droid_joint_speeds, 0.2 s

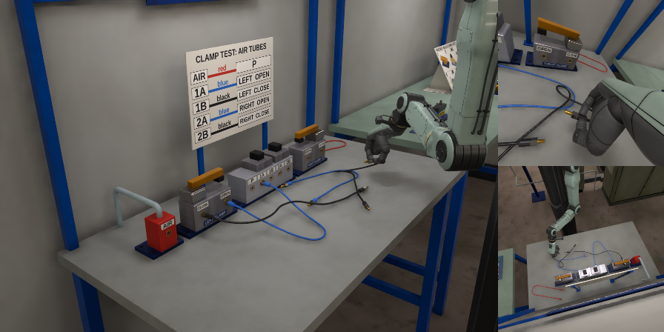R joints 83 -4 105 13 -71 -8, 209 -432 70, 12 12 -99, 31 -95 -8, 0, tips 21 41 128, 25 67 130, 8 54 76, -13 51 67. Torso joints 829. Base. Camera 509 1103 689, 9 -92 -38, -100 -8 -2

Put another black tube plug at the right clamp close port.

[-0.27, 0.18, -0.18, -0.56, 0.12, 1.01, 1.00, 0.000, 0.000, 0.000, 0.000, 0.000, 0.000, 0.000, 0.000, 0.000, 0.000, 0.000, 0.000, 0.000, 0.000, 0.000, 0.00]
